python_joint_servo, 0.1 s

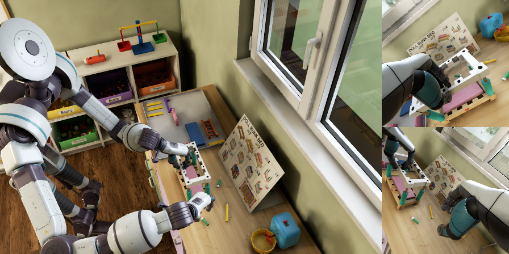R joints 64 51 -31 88 88 -69 -39, 777 -334 274, 8 13 -99, 56 81 15, 40, tips 22 28 153, 33 88 154, 9 88 154. L joints 49 4 -40 112 -16 -109 52, 665 -36 209, 7 3 -100, -94 -34 -8, 12, tips 22 -40 152, 33 -72 155, 11 -72 154. Torso joints 496. Base. Camera 843 -1106 1564, -8 70 -71, 100 6 -5
right.servo_j([1.113, 0.885, -0.539, 1.530, 1.542, -1.208, -0.673])
right.gripper.move(0.040)
right.move_thumb(0.022, 0.028, 0.153)
right.move_index(0.033, 0.088, 0.154)
right.move_middle(0.009, 0.088, 0.154)
left.servo_j([0.849, 0.067, -0.705, 1.951, -0.273, -1.896, 0.907])
left.gripper.move(0.012)
left.move_thumb(0.022, -0.040, 0.152)
left.move_index(0.033, -0.072, 0.155)
left.move_middle(0.011, -0.072, 0.154)
torso.move(0.496)
base.move(0.000, 0.000, 0.000)

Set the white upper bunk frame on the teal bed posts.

right.move_thumb(0.021, 0.028, 0.153)
left.servo_j([0.837, 0.071, -0.708, 1.945, -0.277, -1.877, 0.914])
left.gripper.move(0.000)
left.move_thumb(0.026, -0.071, 0.140)
left.move_index(0.030, -0.054, 0.148)
left.move_middle(0.008, -0.055, 0.146)
